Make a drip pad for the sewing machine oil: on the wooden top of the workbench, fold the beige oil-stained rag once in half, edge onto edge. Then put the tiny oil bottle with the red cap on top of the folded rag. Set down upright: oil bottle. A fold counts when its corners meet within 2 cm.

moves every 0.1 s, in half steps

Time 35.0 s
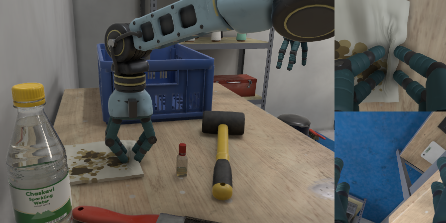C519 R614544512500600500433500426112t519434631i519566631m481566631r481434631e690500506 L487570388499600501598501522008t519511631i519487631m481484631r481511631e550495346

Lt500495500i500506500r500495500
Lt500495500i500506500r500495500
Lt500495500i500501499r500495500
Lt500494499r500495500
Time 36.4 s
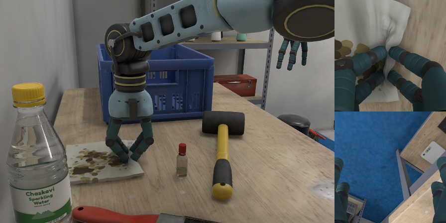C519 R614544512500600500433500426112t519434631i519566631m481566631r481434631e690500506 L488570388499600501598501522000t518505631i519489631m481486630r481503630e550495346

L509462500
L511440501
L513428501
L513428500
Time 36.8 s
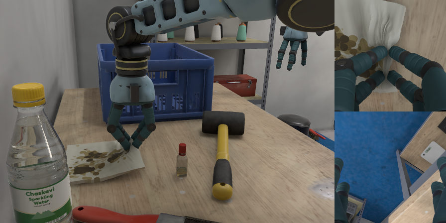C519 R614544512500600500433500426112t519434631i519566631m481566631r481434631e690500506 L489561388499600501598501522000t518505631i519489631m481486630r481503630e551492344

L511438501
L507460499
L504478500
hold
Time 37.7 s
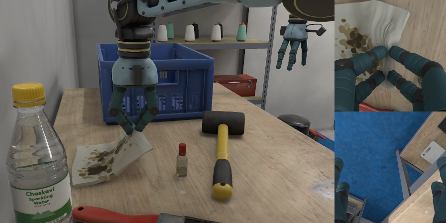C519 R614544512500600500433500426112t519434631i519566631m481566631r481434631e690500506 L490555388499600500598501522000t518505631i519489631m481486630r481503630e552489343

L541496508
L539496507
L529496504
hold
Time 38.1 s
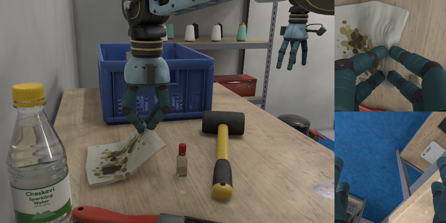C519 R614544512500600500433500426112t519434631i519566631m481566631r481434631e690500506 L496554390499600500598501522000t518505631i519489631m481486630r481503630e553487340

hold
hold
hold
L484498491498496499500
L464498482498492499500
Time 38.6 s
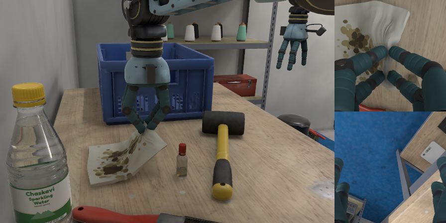C519 R614544512500600500433500426112t519434631i519566631m481566631r481434631e690500506 L495554389500600500597500523000t518505631i519489631m481486630r481503630e553487340

L441500475497490501500
L427506471498492505500
L424516474498494510500
L428528476497498512500
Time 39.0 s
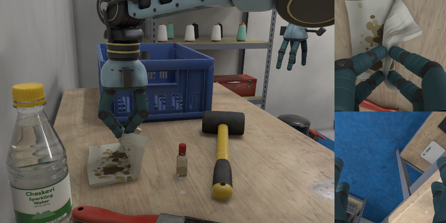C519 R614544512500600500433500426112t519434631i519566631m481566631r481434631e690500506 L483556385498600499596502527000t518505631i519489631m481486630r481503630e551491346

L440542482497500512500
L456552486497500512500
L473554492
L487548494e494520522
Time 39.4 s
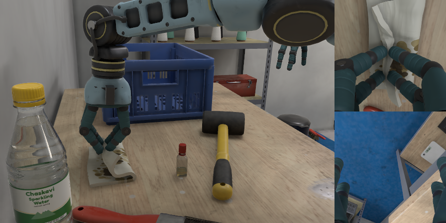C519 R614544512500600500433500426112t519434631i519566631m481566631r481434631e690500506 L476564383493600497596507527000t518505631i519489631m481486630r481503630e549497351

L497532497e496510518
L501516498i500539473m500535478
Lt500484489i500529482m500527485r500477482
Lt500503497i500507495m500508496r500500496
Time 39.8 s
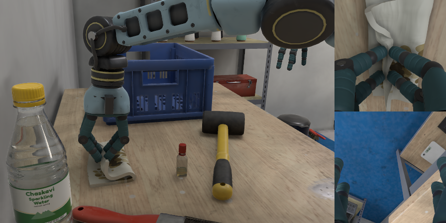C519 R614544512500600500433500426112t519434631i519566631m481566631r481434631e690500506 L475567383492600497596508527001t518506630i519489631m481486630r481503630e549498353

Lt500516501i500490500m500493501r500518501
Lt500518501i500486501m500490502r500521501
Lt501517501i500484501m500487502r500521501
Lt500507500i500492500m500493501r500511500
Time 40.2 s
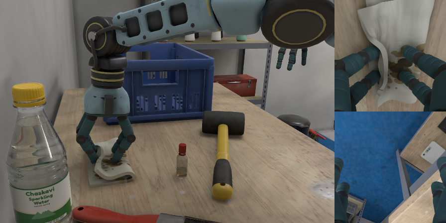C519 R614544512500600500433500426112t519434631i519566631m481566631r481434631e690500506 L475567383492600497596508527031t519524631i519477631m481478631r481523631e549498353

Lt500501500i500498500r500503500
Lt500499500i500502500m500502500r500498500
Lt500494499i500511498m500512497r500489498
Lt500488496i500520493m500521493r500480493
Lt500487496i500520493m500521492r500479493
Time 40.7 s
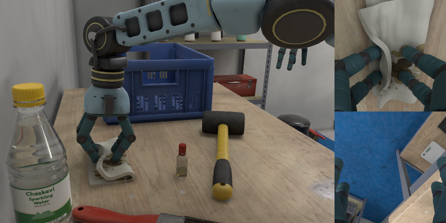C519 R614544512500600500433500426112t519434631i519566631m481566631r481434631e690500506 L475567383492600497596508527019t518519630i519484629m481485629r481517629e549498353

Lt500492498i500511496m500511496r500489496
Lt500509503i500485504m500485504r500514504
Lt500512504i500480506m500482505r500517505
L504490500t500516503i500476505m500476504r500523504
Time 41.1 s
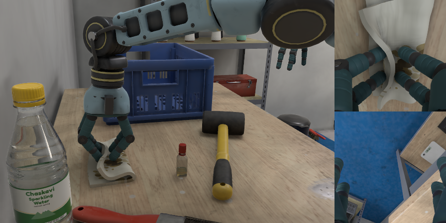C519 R614544512500600500433500426112t519434631i519566631m481566631r481434631e690500506 L475567383492600497596508527019t518520630i519484629m481483630r481518630e549498353

L504472500t500509501i500487502m500487502r500512502
L510450498i500494500m500495500r500505500
L518432495t500501500i500499500
L534424487r500499500
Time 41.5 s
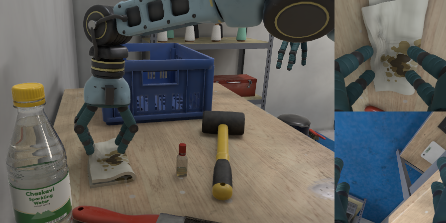C519 R614544512500600500433500426112t519434631i519566631m481566631r481434631e690500506 L476561383492600497596509527041t518528631i519472631m481471631r481529631e550495352

L559424476502500496500r500499500
L584432466501500494500
L605442458502500492500
L617458455502500492500e550460386
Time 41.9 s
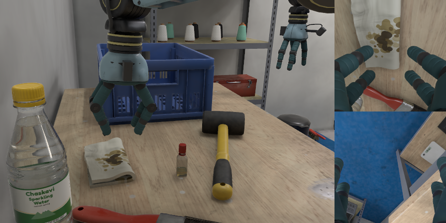C519 R614544512500600500433500426112t519434631i519566631m481566631r481434631e690500506 L487550378493600498596507527041t518528631i519472631m481471631r481528631e555485338

L623474453502500492500
L623490453502500490500
L617502457502500490500
L597512465
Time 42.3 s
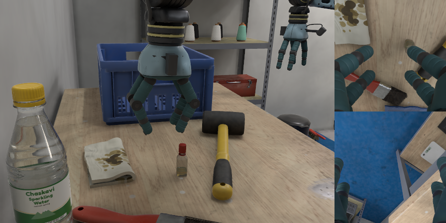C519 R614544512500600500433500426112t519434631i519566631m481566631r481434631e690500506 L505547371497600500596503527040t518528631i519472631m481471631r481528631e563484319

L570524477501500494500
L541528488
hold
L510510498
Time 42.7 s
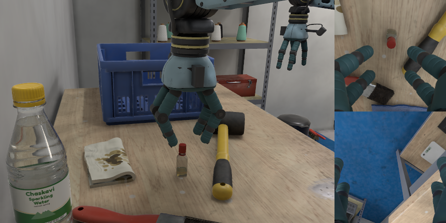C519 R614544512500600500433500426112t519434631i519566631m481566631r481434631e690500506 L514551368499600500596501527040t518528631i519472631m481471631r481528631e566488312

hold
hold
hold
L501518498
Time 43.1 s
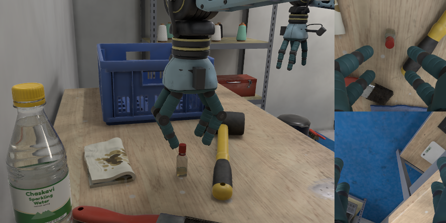C519 R614544512500600500433500426112t519434631i519566631m481566631r481434631e690500506 L514552368500600500596500527040t518528631i519472631m481471631r481528631e566488311

L501536498
L501554498
L503560499
L503558499
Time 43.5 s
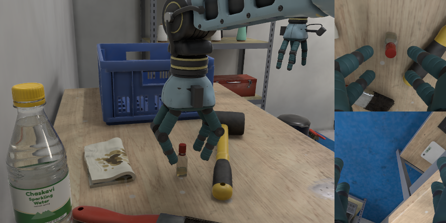C519 R614544512500600500433500426112t519434631i519566631m481566631r481434631e690500506 L514560368500600500596500527040t518528631i519472631m481471631r481528631e564490312

L503550499500500500500
L503534499
hold
hold
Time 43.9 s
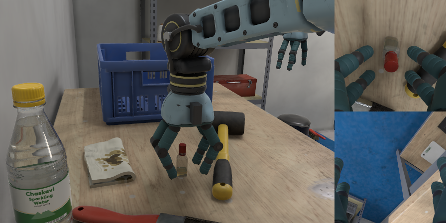C519 R614544512500600500433500426112t519434631i519566631m481566631r481434631e690500506 L514566368500600500596500527040t518528631i519472631m481471631r481528631e563492312

Lt500494500i500506500m500506500r500494500
Lt500488500i500512500m500512500r500488500
Lt500488500i500512500m500512500r500488500
Lt500497500i500503500m500503500r500497500
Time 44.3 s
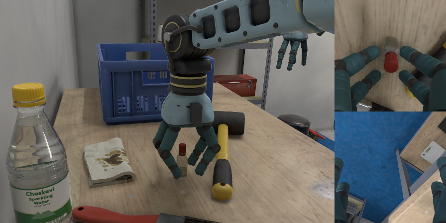C519 R614544512500600500433500426112t519434631i519566631m481566631r481434631e690500506 L514566368500600500596500527020t518518631i519481631m481481631r481518631e563493312

Lt500495499i500508498m500507498r500492498
Lt500497500i500504500m500504500r500496500
Lt500496499i500505499m500505499r500495499
Lt500496498i500506498m500505498r500495498
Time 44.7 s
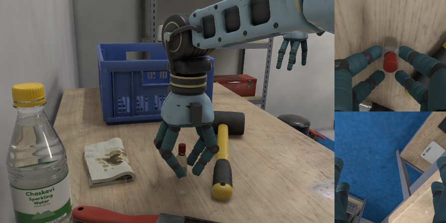C519 R614544512500600500433500426112t519434631i519566631m481566631r481434631e690500506 L514566368500600500596500527017t518516631i519483631m481485630r481514631e563493312

L503496499t500496498
L503484499t500495499i500508498m500505499r500495499
L503470499m500503500
L503454499r500498500
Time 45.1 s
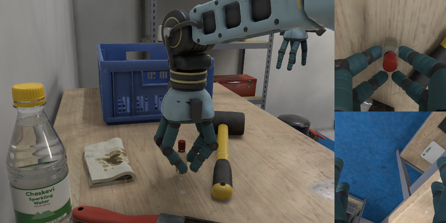C519 R614544512500600500433500426112t519434631i519566631m481566631r481434631e690500506 L514563368500600500596500527015t518516631i519484631m481490629r481509629e564492312

L503446499e508478502
L504448500
L504456500
L503470499
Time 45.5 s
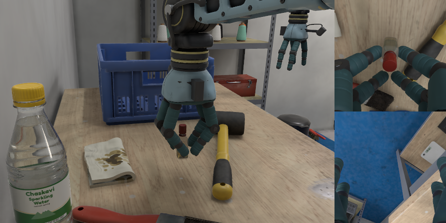C519 R614544512500600500433500426112t519434631i519566631m481566631r481434631e690500506 L514556368500600500596500527015t518516631i519484631m481490629r481509629e565489312

hold
hold
hold
hold
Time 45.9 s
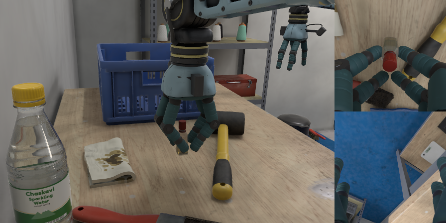C519 R614544512500600500433500426112t519434631i519566631m481566631r481434631e690500506 L514554368500600500596500527015t518516631i519484631m481490629r481509629e565489312

L485498500
L462498502
L429496505
L404496507
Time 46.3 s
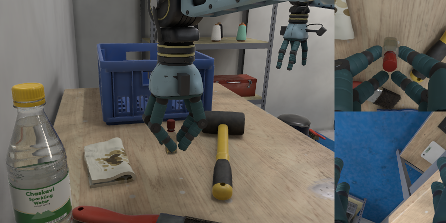C519 R614544512500600500433500426112t519434631i519566631m481566631r481434631e690500506 L507554368501600500596499527015t518516631i519484631m481490629r481509629e563487316

L386496509
L377496510
L380498511
L391504512
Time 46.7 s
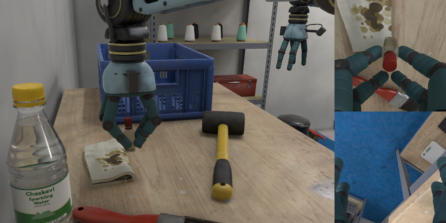C519 R614544512500600500433500426112t519434631i519566631m481566631r481434631e690500506 L488554369501600499596499528015t518515631i519484631m481490629r481509629e555487332

L421520510
L451536506
L477542503
L491540500
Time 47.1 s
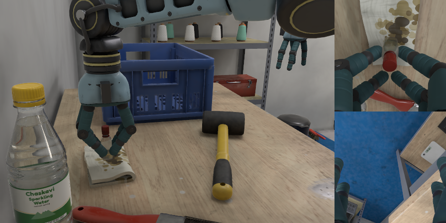C519 R614544512500600500433500426112t519434631i519566631m481566631r481434631e690500506 L479559371501600500596499527015t518515631i519484631m481490629r481509629e550493344

L498532499
L501526498
L503516499
hold
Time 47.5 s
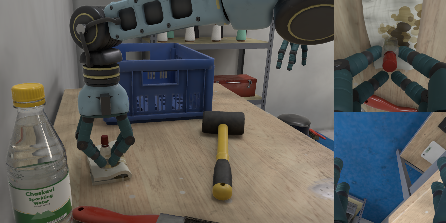C519 R614544512500600500433500426112t519434631i519566631m481566631r481434631e690500506 L479563370500600500596500527015t518515631i519484631m481490629r481509629e550496344

hold
hold
hold
Lt500498500i500504499
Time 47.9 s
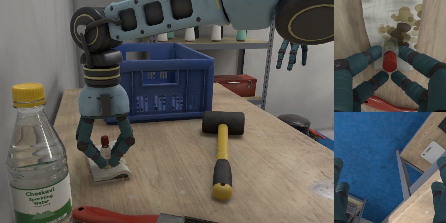C519 R614544512500600500433500426112t519434631i519566631m481566631r481434631e690500506 L479563370500600500596500527015t518515631i519484631m481490629r481509629e550496344

Lt500499500i500501500
Lt500502500i500498500m500498500r500502500
Lt500504499i500496499m500495500r500505500
Lt500507500i500493500m500491501r500510501
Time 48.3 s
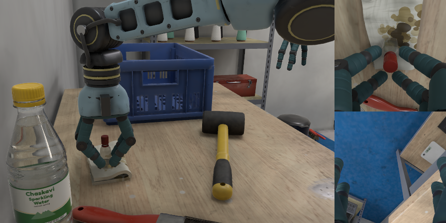C519 R614544512500600500433500426112t519434631i519566631m481566631r481434631e690500506 L479563370500600500596500527021t518518631i519481631m481488629r481511629e550496344

Li500495499m500491501r500510501
Lt500503500i500497500m500492501r500508501
Lm500495501r500505501
Lr500503501
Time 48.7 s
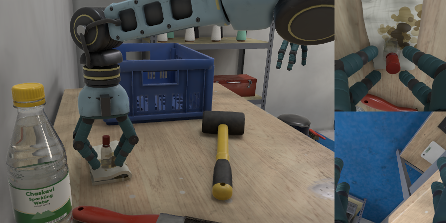C519 R614544512500600500433500426112t519434631i519566631m481566631r481434631e690500506 L479563370500600500596500527029t518523631i519477631m481480630r481520630e550496344

Lm500498501r500502501
hold
hold
Lt500504500i500497500m500496500r500505500
